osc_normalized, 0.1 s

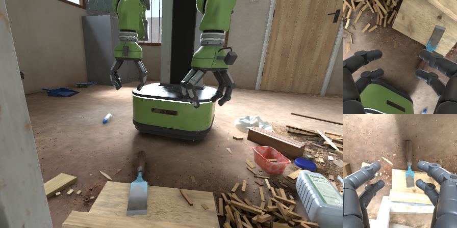R 462 -55 331, 0 -1 -100, -33 94 -1, 61, tips 18 -39 147, 18 37 147, -18 37 147, -18 -37 147. L 547 236 319, -1 0 -100, 62 -79 0, 58, tips 18 38 140, 18 -36 137, -18 -36 137, -18 36 137. Camera 1042 287 439, -91 -28 -31, -30 95 4

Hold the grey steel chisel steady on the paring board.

[0.001, 0.078, -0.001, -0.007, 0.002, 0.031, 0.42, 0.000, 0.074, -0.012, 0.000, -0.092, -0.025, 0.000, -0.092, -0.025, 0.000, 0.092, -0.025, 0.077, -0.031, 0.005, -0.001, 0.001, 0.051, 0.14, 0.000, 0.039, -0.007, 0.000, -0.052, 0.009, 0.000, -0.053, 0.009, 0.000, 0.052, 0.009]
